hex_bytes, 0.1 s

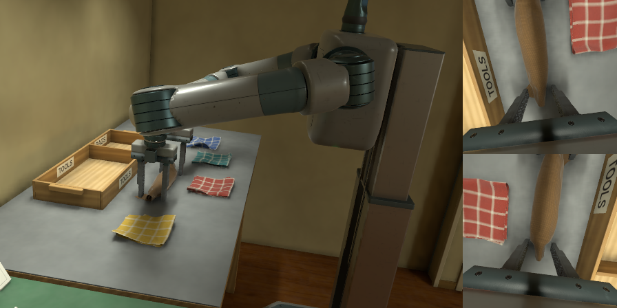R -154 592 1419, 0 100 0, -99 0 14, 58. L -185 590 1209, 0 100 0, 99 0 -13, 60. Base. Camera 604, 3 34 94, 99 -10 0

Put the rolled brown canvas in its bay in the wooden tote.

8067FC7FF800800800A418038028058008008009F7800800800
